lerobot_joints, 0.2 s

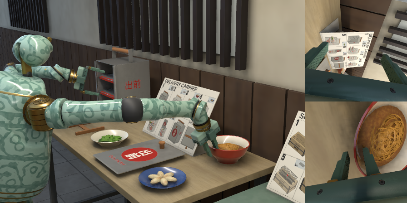R joints 112 45 -114 54 120 -65 -65, 717 -438 63, 40 0 -92, 92 1 40, 29. L joints 135 80 -113 140 49 -47 -11, 539 234 257, 88 -37 -30, 28 -13 95, 110. Torso joints 207. Base. Camera -268 -1585 680, 51 82 -26, 85 -53 -3
{"right_j1.pos": 112.0, "right_j2.pos": 45.0, "right_j3.pos": -113.6, "right_j4.pos": 54.4, "right_j5.pos": 119.6, "right_j6.pos": -64.6, "right_j7.pos": -64.8, "right_grip.pos": 26, "left_j1.pos": 134.8, "left_j2.pos": 79.8, "left_j3.pos": -113.5, "left_j4.pos": 140.4, "left_j5.pos": 48.6, "left_j6.pos": -46.9, "left_j7.pos": -10.5, "left_grip.pos": 100, "t1.pos": 207.3, "forward.pos": 0.0, "left.pos": 0.0, "turn_left.pos": 0.0}

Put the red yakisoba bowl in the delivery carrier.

{"right_j1.pos": 111.8, "right_j2.pos": 44.8, "right_j3.pos": -113.5, "right_j4.pos": 54.0, "right_j5.pos": 119.7, "right_j6.pos": -64.7, "right_j7.pos": -65.1, "right_grip.pos": 26, "left_j1.pos": 134.8, "left_j2.pos": 79.8, "left_j3.pos": -113.5, "left_j4.pos": 140.4, "left_j5.pos": 48.6, "left_j6.pos": -46.9, "left_j7.pos": -10.5, "left_grip.pos": 100, "t1.pos": 207.3, "forward.pos": 0.0, "left.pos": 0.0, "turn_left.pos": 0.0}
